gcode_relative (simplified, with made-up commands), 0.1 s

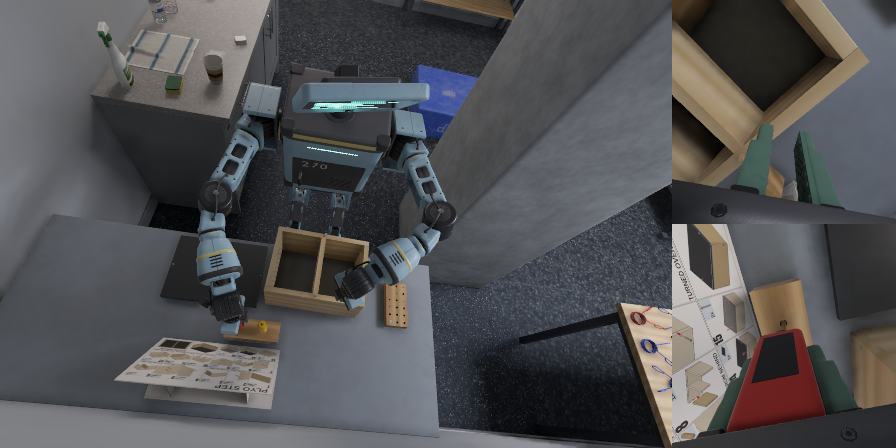R 635 -232 952, -1 0 -100, -100 1 1, 42. L 525 97 1009, -12 -7 -99, 85 51 -14, 20. Base. Camera 847 -61 2058, -49 10 -87, -7 99 15

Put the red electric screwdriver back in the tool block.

T1 G91 G1 X0.1 Y-0.5 Z-10.1 A0.0 B0.0 C0.0 S31.9
